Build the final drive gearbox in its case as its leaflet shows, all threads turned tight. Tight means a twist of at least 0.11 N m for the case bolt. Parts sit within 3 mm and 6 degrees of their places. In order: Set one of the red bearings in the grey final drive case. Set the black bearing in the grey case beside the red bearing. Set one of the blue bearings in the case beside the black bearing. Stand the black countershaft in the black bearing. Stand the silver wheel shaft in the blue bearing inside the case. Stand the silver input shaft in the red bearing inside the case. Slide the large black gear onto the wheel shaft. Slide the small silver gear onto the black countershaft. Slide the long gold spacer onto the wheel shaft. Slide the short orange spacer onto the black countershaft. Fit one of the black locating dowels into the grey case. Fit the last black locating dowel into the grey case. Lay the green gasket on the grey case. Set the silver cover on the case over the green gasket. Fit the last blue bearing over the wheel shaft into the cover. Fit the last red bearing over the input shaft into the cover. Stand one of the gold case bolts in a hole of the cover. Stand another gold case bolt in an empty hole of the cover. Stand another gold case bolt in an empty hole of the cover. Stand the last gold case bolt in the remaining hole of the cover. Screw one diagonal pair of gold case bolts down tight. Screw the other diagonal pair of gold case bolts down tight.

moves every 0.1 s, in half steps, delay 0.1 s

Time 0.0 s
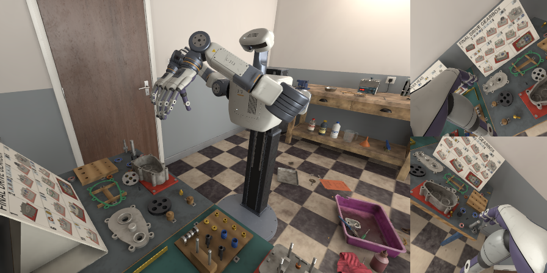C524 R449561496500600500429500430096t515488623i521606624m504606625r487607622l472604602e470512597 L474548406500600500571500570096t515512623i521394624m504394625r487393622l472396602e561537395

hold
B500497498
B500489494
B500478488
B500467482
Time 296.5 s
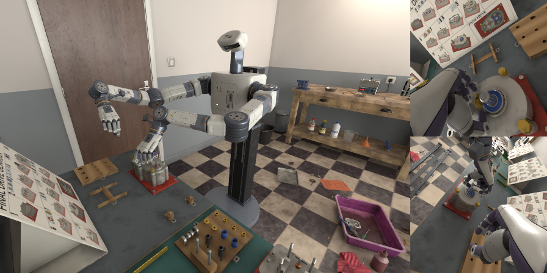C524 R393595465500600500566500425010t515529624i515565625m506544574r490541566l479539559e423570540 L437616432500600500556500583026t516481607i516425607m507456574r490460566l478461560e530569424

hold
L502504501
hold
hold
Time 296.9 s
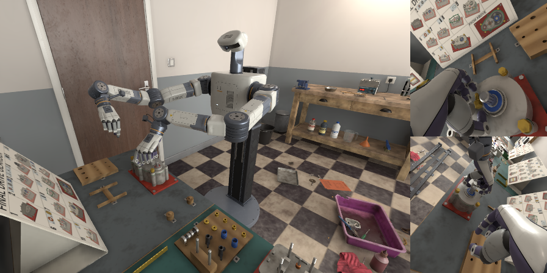C524 R393595465500600500566500425010t515529624i515565625m507544574r490541566l479539559e423570540 L437616432500600500556500583026t516481607i516425607m507456574r490460566l478461560e530569424

hold
Lt501496500i501505501
hold
hold
Li500505500
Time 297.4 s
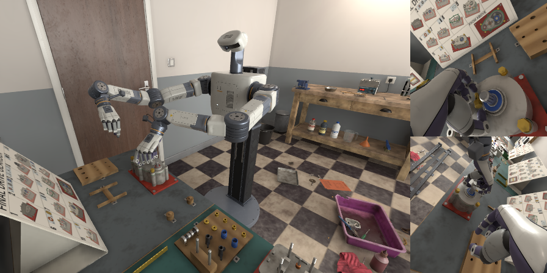C524 R393595465500600500566500425010t515529624i515565625m506544574r490541566l479539559e423570540 L437616432500600500556500583022t516479607i517428607m507456574r490460566l478461560e530569424

Lt500503500i500505500
Li500505500
Li501504501
Li501504501
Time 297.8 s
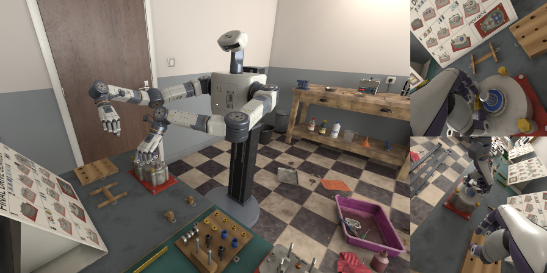C524 R393595465500600500566500425010t515529624i515565625m506544574r490541566l479539559e423570540 L437616432500600500556500583020t516479606i517434607m507456574r490460566l478461560e530569424

Li501504501
Li500505500
Lt500498499i499501499
Lt500496499i500501499m500500497r500499498l501500498
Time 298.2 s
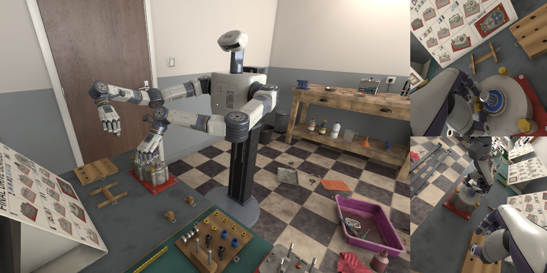C524 R393595465500600500566500425010t515529624i515565625m506544574r490541566l479539559e423570540 L437616432500600500556500583019t516481607i518438608m507456574r490460566l478461560e530569424

L500492500r500500497l501500497
L500474500t500497500i500502500m500500497r500500497e499482497
L506452492500496500500t500498500i500503500m500500497r500500497l500500497e503470492
L516438480500492500500t500498500m500500497r500500497e512466486
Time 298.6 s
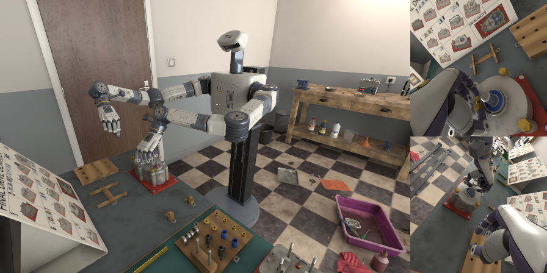C524 R393595464500600500566500425010t515529624i515565625m506544574r490541566l479539559e423569540 L437614432500600500556500583015t516478606i518439607m507456572r490460563l479461557e530567424

L534444458500490500500t501497500i501504499m500500497l500499498e529472476
L552462434500488500500m500500497r500499498e554482464
L564490420500486500500t500498499l500499499e565500462
L568508415500486500500l500499499e571508464
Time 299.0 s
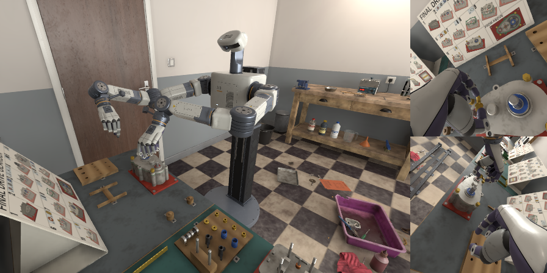C524 R393595465500600500566500425010t515529624i515565625m506544574r490541566l479539559e423570540 L444603424500600500550500587015t518476607i518438609m507456568r490460560l479460555e536562419

L567528420500486500500e570510468
L565542423500486500500t500497499i501505498r500499499
L555558434500486500500
L546572444500486500500t501496500i500503501m500500508r500501507l500502506
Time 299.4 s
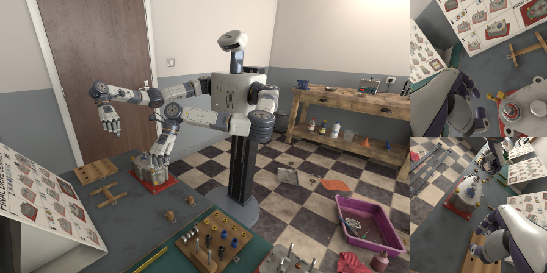C524 R393595465500600500566500425010t515529624i515565625m506544574r490541566l479539559e423570540 L459609405500600500539500592010t517474606i519443607m507456567r490459559l479459554e553566412

L533578459501488498500t501496501i500503502
L520576475500490500500t500496501i500504501
L508556488500492500500t500495500i500504500
L504528498t500495500
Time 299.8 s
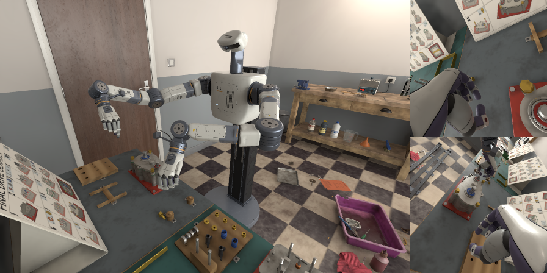C524 R393595464500600500566500425010t515529624i515565625m506544574r490541566l479539559e423570540 L465623398500600500532500595004t518470607i519446608m507456574r490460566l478461560e557571412

Lt500495500
Lt500495500
Lt500495500
hold
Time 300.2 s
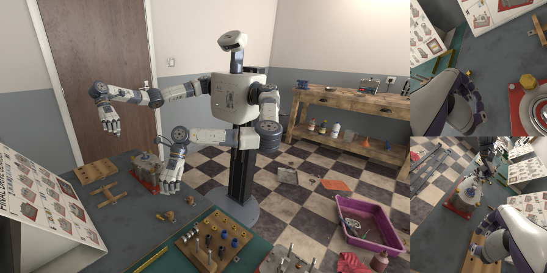C524 R393595465500600500566500425010t515529624i515565625m506544574r490541566l479539559e423570540 L466627398500600500531500595000t518464607i519449608m507456574r490460566l478461560e557573412

Lt500495500
Li500500501
Lt500502505i498493508
Lt500518515i496475517
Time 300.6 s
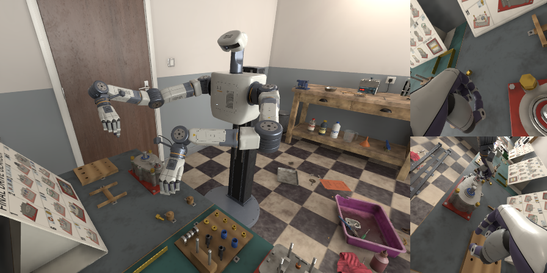C524 R393595465500600500566500425010t515529624i515565625m506544574r490541566l479539559e423570540 L466627398500600500531500595000t518460608i519446611m507456574r490460566l478461560e557573412

Lt500541517i495456515
Lt497545510i497459506
Lt499530502i500476499
Lt498515498i501488497
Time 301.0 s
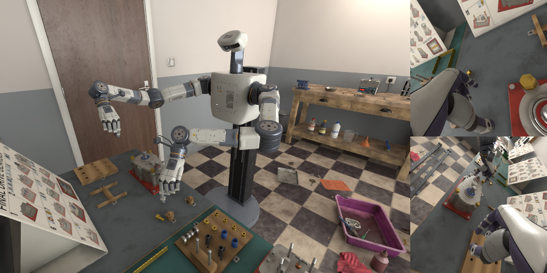C524 R393595465500600500566500425010t515529624i515565625m506544574r490541566l479539559e423570540 L466627398500600500531500595057t516502625i514403626m507456575r490460566l478461560e557573412

Lt499507498
Li501497499
hold
hold
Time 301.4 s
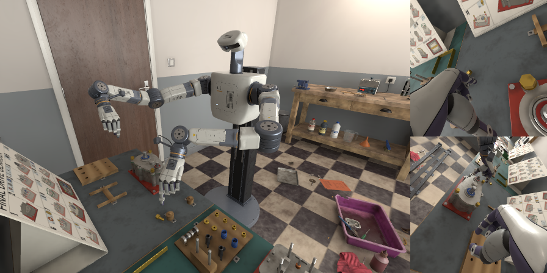C524 R393595465500600500566500425010t515529624i515565625m506544574r490541566l479539559e423570540 L466627398500600500531500595071t515512623i515396624m507456575r490460566l478461560e557573412

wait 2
L499480497t500486502i500508501
L498462489498502496500t500482502i500512501
L490460464495504489500t500484501i500511500
L482472442495506482500t500489500i500506499
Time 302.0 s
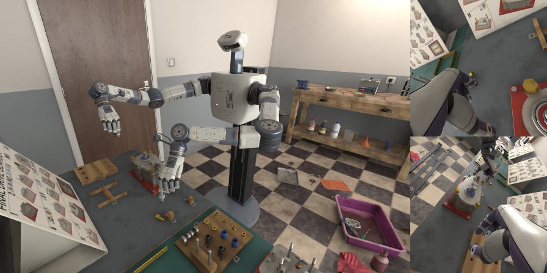C524 R393595464500600500566500425010t515529624i515565625m506544574r490541566l479539559e423570540 L466623397501600500531500595056t515501625i515404627m507456575r490460566l478461560e557571412

L476482425493508478500t500488500i500508499
L477488421490508479500t500486500i500511500
L479496428491508482500t500488500i500511500
L483502440491508484500t500491500i499512500
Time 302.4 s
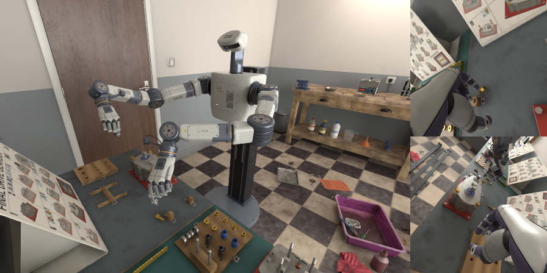C524 R393595464500600500566500425010t515529624i515565625m506544574r490541566l479539559e423570540 L462618383515599495536499593034t515485625i515416625m507456575r490460566l478461560e548567414

L488512458493506488500t500492500i499512500
L493520475495504494500t500500499i500503500
L496518488t501489497i502512497m500500498r500500498l501499498
Lt501497499i501506499m499500500r499500500l500499500
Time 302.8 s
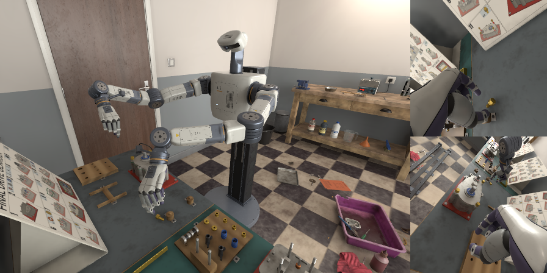C524 R393595465500600500566500425010t515529624i515565625m506544574r490541566l479539559e423570540 L460620373523597490540499592018t515476625i515429626m507456575r490460566l478461560e540567417

Lt501487498i502515497m500500498r500500498l500499498
Lt500502501i499498501m500500501r500500501l500500501
Lt500496499i500504499m500500499r500500499l501500500
Lt499506502i498493502m500500501r500500501
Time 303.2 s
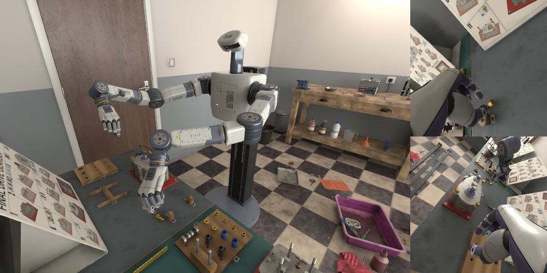C524 R393595465500600500566500425010t515529624i515565625m506544574r490541566l479539559e423570540 L460621372523597490540500592004t516467623i517440624m507456573r490460565l478460558e540567418

L500508500i499496501l500500501e496494499
L500522500e499502502
L500528500500498500500
L502532501
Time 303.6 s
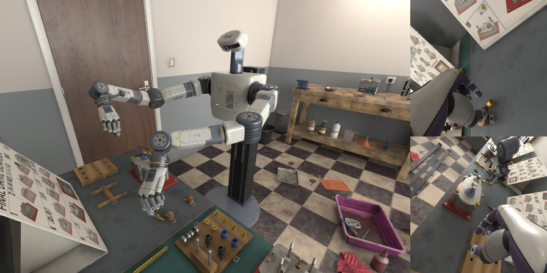C524 R393595465500600500566500425010t515529624i515565625m506544574r490541566l479539559e423570540 L460623372523597489540500592013t515473625i515434625m507456574r490460566l479461560e540567418

L500526500
L500520500
L500512500
hold
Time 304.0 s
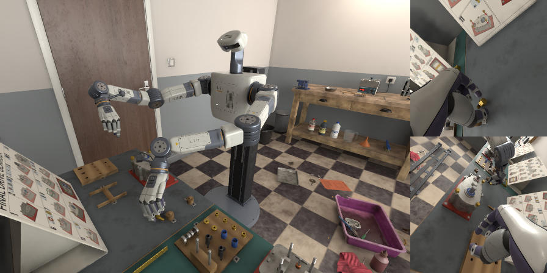C524 R393595464500600500566500425010t515529624i515565625m506544574r490541566l479539559e423570540 L460629372524597490539500592013t515473625i515434625m507456574r490460566l479461560e539570419

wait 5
Lt501500499
hold
hold
L500498500
Lt499497500i500504500
hold
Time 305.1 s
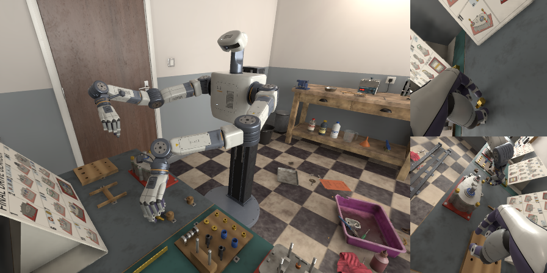C524 R393595465500600500566500425010t515529624i515565625m506544574r490541566l479539559e423570540 L460629372524597490539500592013t515473624i515434625m507456574r490460566l479461560e539570419

Li500504500
Lt500497500i500504500
Li500504500
Lt500497500i500504500
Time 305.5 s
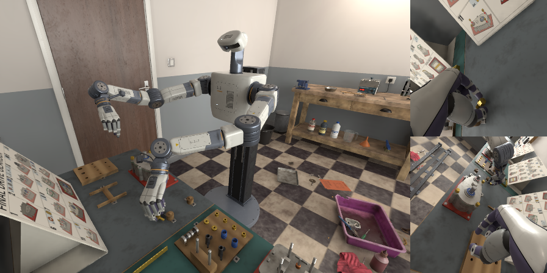C524 R393595465500600500566500425010t515529624i515565625m506544574r490541566l479539559e423570540 L460629372524597490539500592007t515469624i515439625m507456574r490460566l479461560e539570419

Lt500497500i500505500
hold
Lt501500500i500502499
Lt501495499i501506498m500500498r500500499l500500498
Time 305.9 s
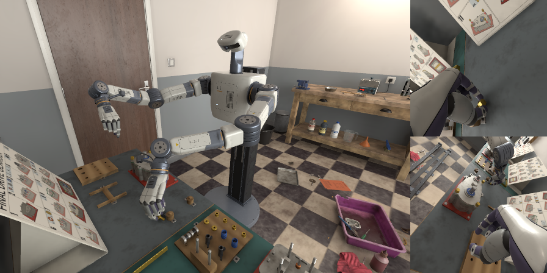C524 R393595465500600500566500425010t515529624i515565625m506544574r490541566l479539559e423570540 L460629372524597490539500592004t515468624i516442626m507456574r490460566l479461560e539570419

L500498500t501492498i501508497m500500497r500500497l501500497
L502484501502498504500i501507498m500500497
L501468506505498511500t500491498i501508498m500500497r500500497l501499497
L504456519510496524500m500500497r500500497
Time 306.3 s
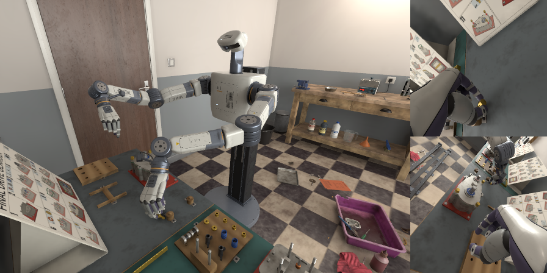C524 R393595465500600500566500425010t515529624i515565625m506544574r490541566l479539559e423570540 L460626373521597491538500592003t515467624i516443625m507456571r490460563l479460557e541569417

L506452538516496537500m500500497l500500498
L509452554519496547500m500500497r500500497l500500498
L509456569523494552500e591510473
L509462579525494556500m500500497r500499497l500499498e591516480
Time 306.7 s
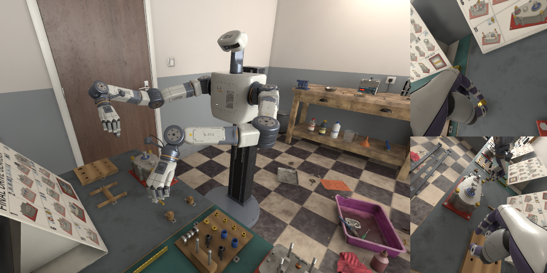C524 R393595464500600500566500425010t515529624i515565625m506544574r490541566l479539559e423570540 L460617382494600501536501593002t515467624i516443626m507456567r490460560l479460554e553569413

L507464585523494559500
L508470588523494559500m500500497r500499498l500499498
L508476588523494559500
L507478589523494559500
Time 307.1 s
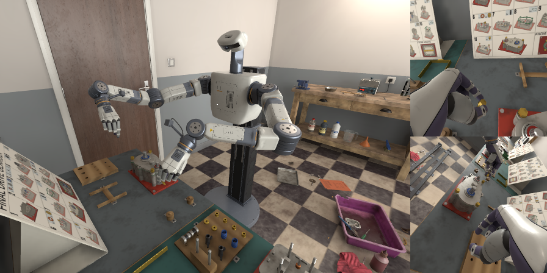C524 R393595465500600500566500425010t515529624i515565625m506544574r490541566l479539559e423569540 L460610400453587515531501595003t515467624i516443626m507456564r490459557l478459552e572574410

L505480588520494560500m500499498r499499499l500499499
L505484581519494554500
L505490571516496547500e533554523
L503502553511498537500e523548523
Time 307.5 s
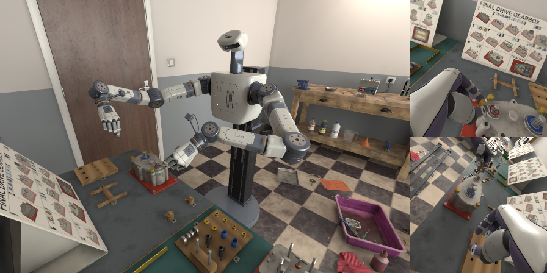C524 R393595465500600500566500425010t515529624i515565625m506544574r490541566l479539559e423570540 L460604420420556522526500596003t515467624i516443626m507455562r490458556l478458551e585588415

L501512534507498525500e515540520
L500512517504498512500
hold
hold
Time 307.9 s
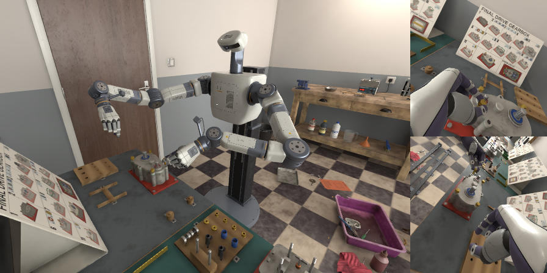C524 R393595465500600500566500425010t515529624i515565625m506544574r490541566l479539559e423570540 L460605424414546522525500597003t515467624i516443626m507455562r490458556l478458551e587594418

hold
hold
L499502497506500499500
L501504496510500500500
L502508497
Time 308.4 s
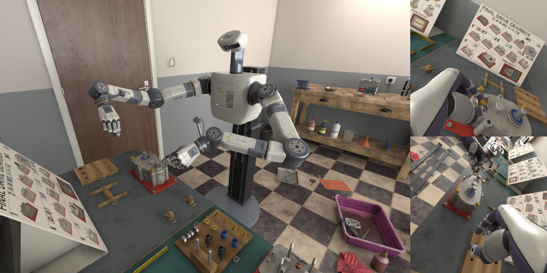C524 R393595465500600500566500425010t515529624i515565625m506544574r490541566l479539559e423570540 L459606424414546524525498597003t515467624i516443626m507455562r490458556l478458551e587594418

L501512498
L500512500
L500510500
L500506500
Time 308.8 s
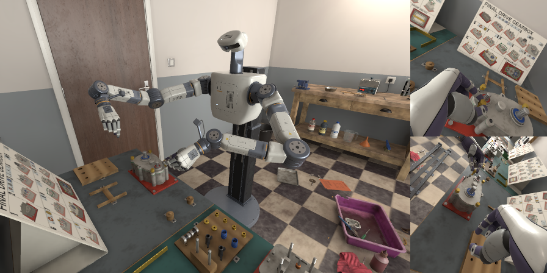C524 R393595465500600500566500425010t515529624i515565625m506544574r490541566l479539559e423570540 L460608424414545524525496597003t515467624i516443626m507455562r490458556l478458551e587594418

hold
hold
L500506500
L500508500
L500506500
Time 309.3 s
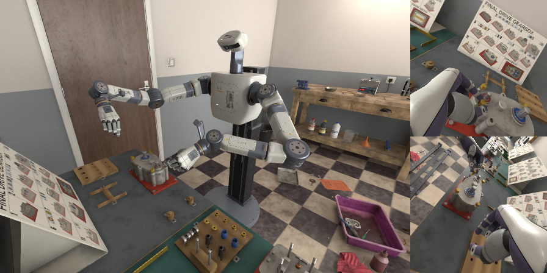C524 R393595465500600500566500425010t515529624i515565625m506544574r490541566l479539559e423570540 L460609424414545524525496597003t515467624i516443626m507455562r490458556l478458551e588595419

hold
hold
L500504500
L500508500
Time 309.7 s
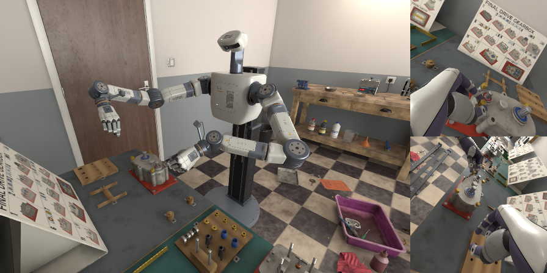C524 R393595465500600500566500425010t515529624i515565625m506544574r490541566l479539559e423570540 L460609424414545524525496597003t515467624i516443626m507455562r490458556l478458551e588595419

L500512500
L500510500
hold
hold
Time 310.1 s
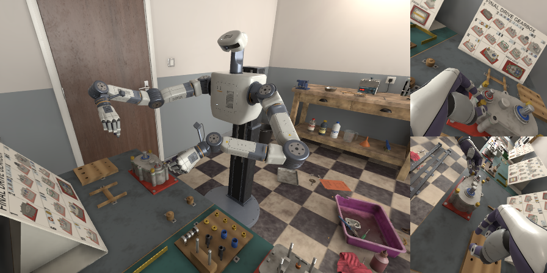C524 R393595465500600500566500425010t515529624i515565625m506544574r490541566l479539559e423570540 L460611424414545524525496597003t515467624i516443626m507455562r490458556l478458551e588596419

R515504481500502500500t500502500i500497500 Lt501496499i501504499
R533508462500504500500t501507498i501492498m500500498r500500499l500500499 Lt499500500i500501500
R550510442500506500500t500503499i500497499m500499500r500499500l501500500 Lt500502500i500498500
R557512430500506500500t501507498i501493498m500500498r500500499l500500499 L500498500t499504500i499496500
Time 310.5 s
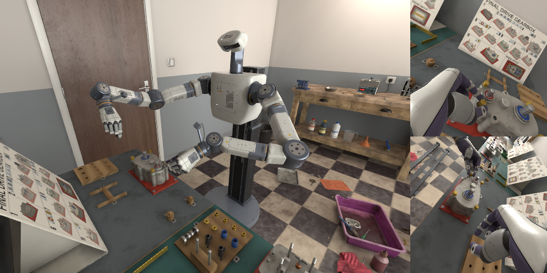C524 R397596460500600500564500423004t515533623i516560624m506544573r490540565l479539559e424571538 L460611424414545524525496597004t515468625i516443626m507455562r490458556l478458551e588596419

R565514423500508500500t500498501i500501501m500500501r500500501l500500501 L500484500t500506499i499492499m500500502r500501502l500501501
R566516424500508500500t500503499i500496499m500500499r500500499l500500499 L500470500500502500500t500505500i499492500m500503504l501502505
R561516433500508500500t500507498i501492497m500500497r500500497l501500497 L498470499499514494500t500501500i499496500m500501506r500501506l500502503
R548518443500506500500t499497501i499504501m500500501r500500501l500500501 L497478498496528488500t500498500i500499500m500502505r500501504l501502505e503440471
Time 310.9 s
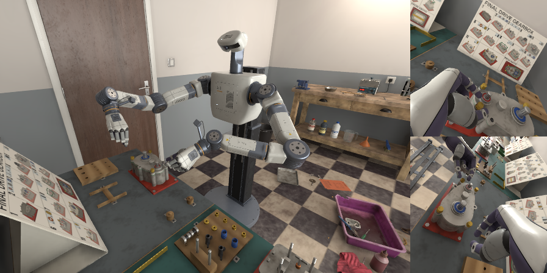C524 R411599444500600500560500420000t516535623i516557624m507544573r490540565l479539559e429574531 L460608424415545526527496596013t515473624i515435626m507457565r490459558l478459554e588595419

R534524460500504500500r500500502l500500502 L495482494492540483500m499500506l500500503e503418463
R520528475r500500502l500500502 L495482494491548482500r500500502e499410466
R510518490t500497501 L496482495488550482500m500499504r500500502l500500502e492406470
L496482495487550484500m500500502e483410476
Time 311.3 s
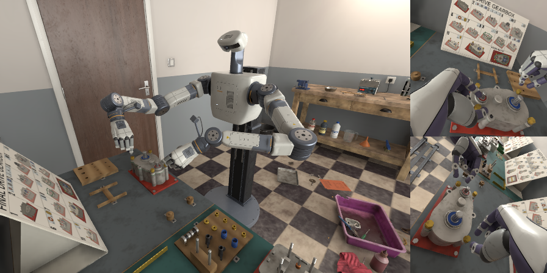C524 R417604437500600500558500419005t515532624i515561625m507544574r490540566l479539560e433576525 L459605424432557546553496584011t515471624i515435625m506457572r490460563l478460557e588581412

R500500500i500501500 L496484495484548484500m500500502r500500502e475426483
L493482495483550486500r500500502l501500501e466446489
L492482497481554485500m500499501r500500502e460472495
L492482502480558486500
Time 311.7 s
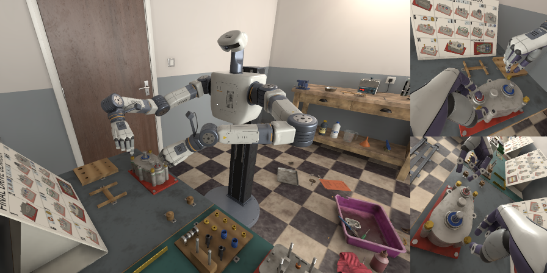C524 R418604437500600500558500419007t515531624i515562625m507544574r490540566l479539560e433577525 L459602423457569558579497562011t515471624i515435625m506457574r490460565l478460559e583565408

L492480504476560489500
L494482505474562492500
L492482504475562495500
L492484504474562499500l500501500
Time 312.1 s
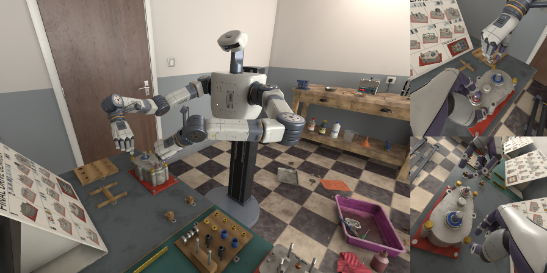C524 R418604437500600500558500419007t515531624i515562625m507544574r490540566l479539560e433577525 L459598423488581557597497524011t515471624i515435625m506456574r490460566l479460559e572564408

R500500500500502500500 L492484504473560501500
L492492504472560502500e438484513
L491500506472560505500e437486515
L492508504474560509500e445492516
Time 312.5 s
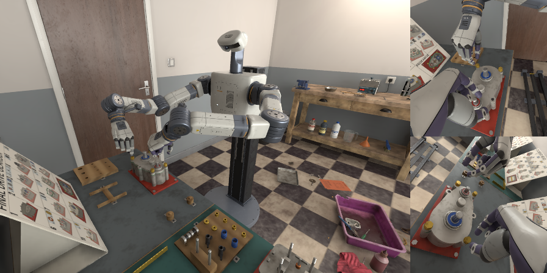C524 R418604437500600500557500418007t515531624i515562625m507544574r490540566l479539560e433577525 L458596424510591541598498481011t515471624i515435625m506456574r490460566l479461559e558562410

L493512503476560510500e452496518
L495514504478560514500e457500517
L497516505479560517500e465504515
L499516504480560518500e474504514
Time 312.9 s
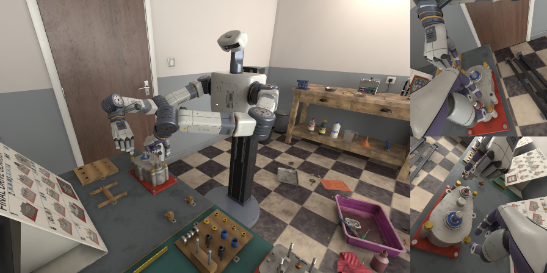C524 R418604437500600500557500418007t515531624i515562625m507544574r490540566l479539560e433577525 L457599424514598517578499438011t515471624i515435625m506456574r490460566l479461559e546561414

L499514504482558519500e478500511
L501512503486552520500
L502512501490546518500
L502516501494536513500
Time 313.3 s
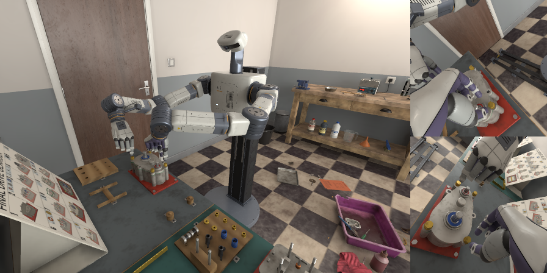C524 R417604437500600500557500418007t515531624i515562625m507544574r490540566l479539560e433577525 L457602424505600503552500415011t515471624i515435625m506456574r490460566l479461559e543562416

L502516501496522509500
L500510500498510506500
hold
hold
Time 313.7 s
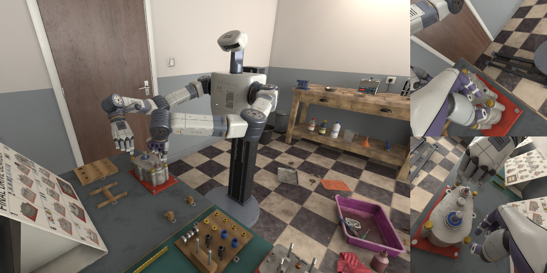C524 R418604437500600500557500418007t515531624i515562625m507544574r490540566l479539560e433577525 L457604424500600500539500408011t515471624i515435625m506456574r490460566l479461559e541564416

R503510502 L505508503t500499500i500502500
R507520505 L507518507t500497499i500504499
R507526505 L507524505t501490498i501510497m500500498r500499498l500499498
R502524501 L500524500t500498499i500503499m499500500r500499500l501500500
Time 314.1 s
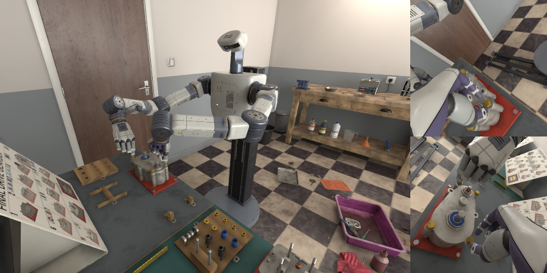C524 R419607437500600500557500418007t515531624i515562625m507544574r490540566l479539560e433579527 L458607425500600500540500408005t515468623i516439624m506456574r490460565l478461559e543565416

R488516492 L486516493498500499500t501493498i501507498m500500498r500500498l501500499
R480508484 L476506489t500505502i499494502m500500501r500500501l500500501
R492500480 L487500484t500499500i500500501
R512500482 L510500482t500497500i500502500m500500498r500500498l500499498
